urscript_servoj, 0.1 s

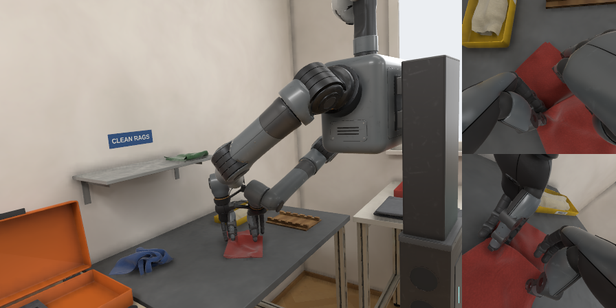R joints 46 5 -90 75 21 -98 137, 460 59 33, 0 -1 -100, 67 -74 1, 41, tips 17 18 123, 26 75 125, 6 75 125, -15 76 121. L joints 46 30 -68 73 63 -69 5, 522 112 27, -46 34 -82, -55 62 56, 0, tips 15 -38 124, 24 -50 125, 6 -54 125, -13 -47 121. Torso joints 794. Base. Camera -297 927 502, 69 -71 -13, -72 -69 -8
servoj([0.8036, 0.0906, -1.5637, 1.3006, 0.3728, -1.7171, 2.3939]) # right
rq_move(146) # right
set_thumb([0.017, 0.018, 0.123]) # right
set_index([0.026, 0.075, 0.125]) # right
set_middle([0.006, 0.075, 0.125]) # right
set_ring([-0.015, 0.076, 0.121]) # right
servoj([0.7976, 0.5311, -1.1830, 1.2820, 1.0958, -1.2016, 0.0821]) # left
rq_move(255) # left
set_thumb([0.015, -0.038, 0.124]) # left
set_index([0.024, -0.050, 0.125]) # left
set_middle([0.006, -0.054, 0.125]) # left
set_ring([-0.013, -0.047, 0.121]) # left
set_torso([0.794])
set_base([0.000, 0.000, 0.0000])

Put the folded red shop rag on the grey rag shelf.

servoj([0.7964, 0.0804, -1.5726, 1.2720, 0.3671, -1.6955, 2.3960]) # right
set_middle([0.006, 0.076, 0.124]) # right
set_ring([-0.015, 0.075, 0.121]) # right
set_thumb([0.021, -0.071, 0.108]) # left
set_index([0.022, -0.031, 0.116]) # left
set_middle([0.006, -0.043, 0.120]) # left
set_ring([-0.013, -0.048, 0.121]) # left
set_base([0.000, 0.000, 0.0003])
